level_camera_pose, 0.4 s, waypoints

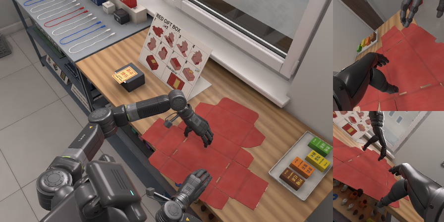R 100 1037 466, 29 87 39, 52 -48 70, 96, tips 15 -12 123, 21 106 124, 4 106 125, -13 107 122, -28 104 102. L 123 1043 676, 3 100 4, -85 0 53, 83, tips 15 2 125, 21 -96 125, 4 -96 125, -12 -97 121, -27 -95 107. Base. Camera 1115, -1 78 63, 100 1 0
R525759366529587539552452570096t500500500i500500500m500500500r500500500l500500500 L531761419503600504415500553083t500500500i500500500m500500500r500500500l500500500 B500500500

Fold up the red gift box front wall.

R525760366529587539552452570091t500507502i500492502m500493500r500492500l500497502 L533772417503600504420500560083r500499500l499498499
